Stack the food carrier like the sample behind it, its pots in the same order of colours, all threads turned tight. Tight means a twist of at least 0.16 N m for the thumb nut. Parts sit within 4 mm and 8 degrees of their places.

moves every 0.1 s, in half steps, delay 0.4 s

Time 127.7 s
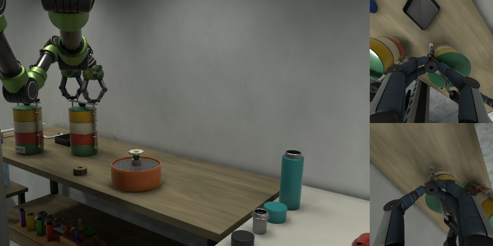C512 R400563668500600500408500461019t500480644i512517647m488515646e405512577 L370563690500600500600500498019t500521644i512485646m488484646e343547613

R501498497503370501500 L501498497500370500500
R502496499503392501500t500506501i500495500m500496500 L500496500502390499500t500494501i500499500m500499500
R502496499503428501500t500498501 L500498500502428499500t500497501
R499498498502464499500m500499501 L500496500503462501500t500502500
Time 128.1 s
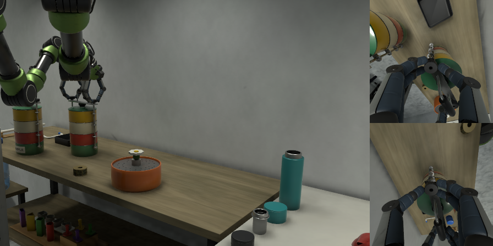C512 R400563668500600499438499421023t500478645i512518647m488517646e407520572 L370563690500600499589501546022t500522644i512484646m488481646e344549609

R501498497502484499500t500503499i500498499m500498499 L501498497503482501500t500499499i500505499m500504499
R500498496500516500500t500508498i500496498m500496498 L500498496503514501500t500495497i500507498m500507498
R501498497500558500500t500509497i500495497m500495497 L500498496500558500500t500492497i500508498m500508498
R500498496500598500500t500506498i500495498m500496499 L500498496500598500500t500494498i500506498m500506499
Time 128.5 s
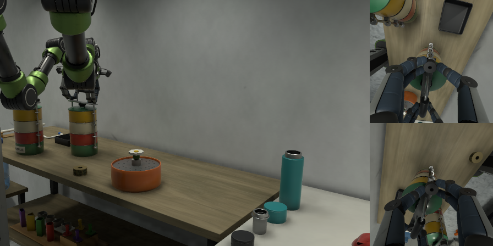C512 R400563668500600500490500400020t500479646i512516647m488516647e412527568 L370563690501600499550501586020t500518645i512483646m488480646e346552603

R501498497500622500500t500506498m500496499 L501498497500620500500t500495499i500504499m500503500
R500498496502630499500 L500496496502628499500m500503499
R502498495501632497500 L500498496501632497500t500494498i500505498m500504498
R502496495501610497500t500503499i500498499m500498499 L500496496499612498500t500497499i500502499m500502499
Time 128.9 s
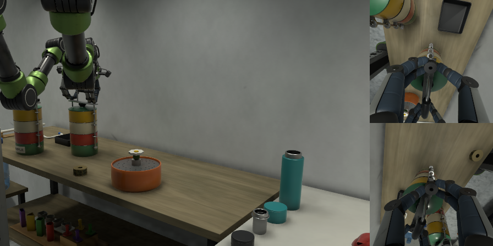C512 R400563668500600499477499403018t500481645i512516646m488515646e412527568 L370563690500600499561501579017t500518644i512485646m488483646e345552603

R502496495501574497500t500499500i500499500m500501500 L500498496499574498500t500499500i500499500m500500501
R503496497502514499500t500498500i500502500m500502500 L500498496499514498500t500501500i500498500m500498500
R500498496500452500500t500497500i500503500m500503500 L499498496500452500500t500502500i500497500m500497500
R500498496500406500500 L499498496500406500500i500498500
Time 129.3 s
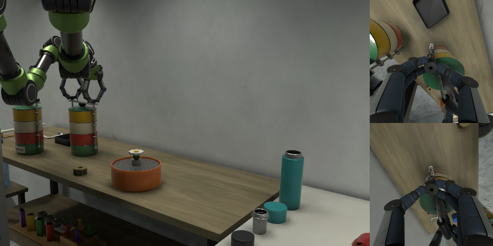C512 R400563668499600499418499443018t500481645i512516646m488515646e407518573 L370563690499600500598500519018t500519645i512485646m488483646e344549610

R500498496500380500500 L499496498500380500500
R501496497502372499500 L499496498500372500500
R500498500503370501500 L500498500500370500500
R500498500503392501500t500504500i500496500m500496500 L500498500503392501500t500501501i500504501m500504501
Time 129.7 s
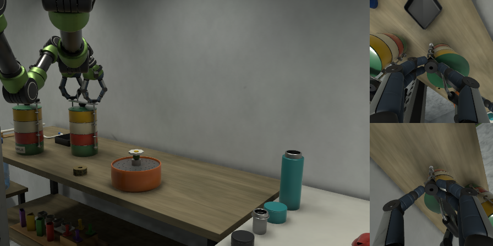C512 R400563668500600499415499447023t500478645i512518646m488517646e406514576 L370563690500600500599500513022t500521645i512483646m488481646e343547612

R502498499503430501500 L502498499503430501500
R501496497502464499500i500496500 L501496497503464501500i500504500m500504500
R501498497502484499500t500501500i500499500m500500499 L501498497502484499500t500499499i500502499m500501499
R500498496500514500500t500505498i500496498m500497499 L501498497500514500500t500495498i500503498m500503498
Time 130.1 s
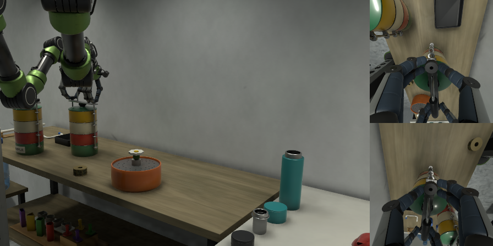C512 R400563668500600499471499404024t500477645i512519646m488518646e410525569 L370563690500600499566501575024t500522645i512483646m488480646e344551605

R500498496500558500500t500509497i500493497m500495498 L503498497500560500500t500492498i500506498m500506498
R502498495500598500500t500509497i500492497m500493498 L502498495500600500500t500490497i500508497m500508497
R503498497502622499500t500509497i500492497m500493498 L502498495500622500500t500493498i500506498m500506498
R501496497502630499500t500509497 L500498496501628497500t500492498i500506498m500506498
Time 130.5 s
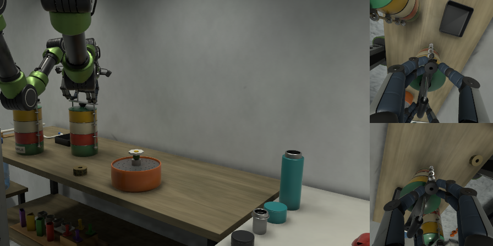C512 R400563668500600500494500400020t500479645i512518647m488516646e413528568 L370563690500600500546500589022t500522645i512485647m488482647e346552603

R501496497502632499500i500491497 L500498496501630497500
R503496497501610497500t500504499i500496499m500497499 L500496496501610497500t500496499i500503499m500503499
R503496497501574497500t500499500i500500501m500501500 L502496495499574498500t500501500i500500501m500501500
R502496495501514497500t500498500i500502500m500502500 L502496495500516500500t500502500i500498500m500499500
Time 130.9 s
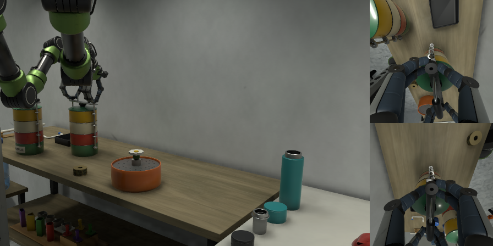C512 R400563668499600499444499417018t500481645i512517646m488515646e410524570 L370563690499600499585501553017t500520645i512487646m488483646e344551606

R500496496500452500500t500498500i500502500m500502500 L500498496500452500500t500503500i500498500m500498500
R500498494500406500500 L500498496500406500500
R500496496500382500500m500501500 L500496496500380500500t500501500
R500498496502372499500 L501496497500372500500t500498500
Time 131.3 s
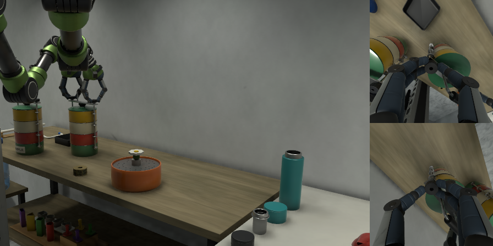C512 R400563669500600500408500461020t500480645i512517647m488516646e405512577 L370563690500600500600500499019t500521645i512486647m488483646e343547613

R499498498503370501500 L500498500502370499500
R500498500503390501500t500499500i500495500m500496500 L501498502502390499500t500497501m500504501
R502496499503428501500 L502498499503428501500t500497501
R501496497502464499500 L502496499503462501500t500496500m500504500
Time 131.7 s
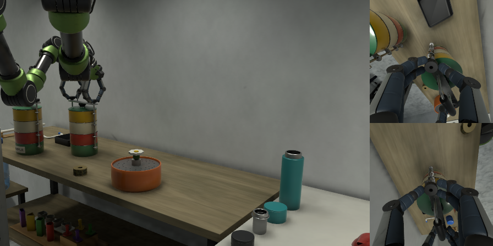C512 R400563668500600499438499422023t500478645i512519646m488517646e407520572 L370563690500600499589501546023t500523645i512484647m488481646e344549609

R501498497500484500500t500501500i500499499m500501500 L501498497503484501500t500499500m500502499
R501500497500516500500t500505499i500496498m500499499 L499498498502514499500t500496498i500504499m500505498
R503500497500560500500t500509497i500493497m500496498 L501498497500558500500t500492497i500507498m500509497
R503498497500598500500 L501498497500598500500t500489496i500509497m500511496
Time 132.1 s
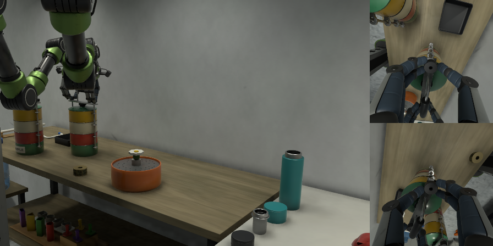C512 R400563668500600500490500400022t500477645i512517647m488515646e412527568 L370563690500600499550500587020t500520646i512484647m488482648e346552603

R503498497500622500500t500505498i500494498m500497499 L501498497500622500500t500490496
R503496497502630499500t500505499 L500496496502630499500t500493498i500505498m500507498
R502496495501632497500 L500496496501632497500t500492497i500506498m500508497
R504496494501610497500 L500496496501610497500t500491497
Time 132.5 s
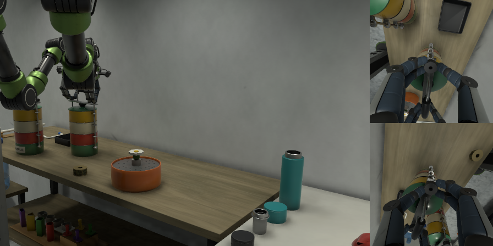C512 R400563668500600499476499403018t500480644i512516646m488514645e412527568 L370563690500600500561500579018t500519645i512485646m488483647e345552603

R504496494501568497500 L500496496499570498500t500489496i500507497m500509497
R504496494501532497500
Rt500506499i500493498m500496499 Li500507498
Rt500506498i500492497m500495498
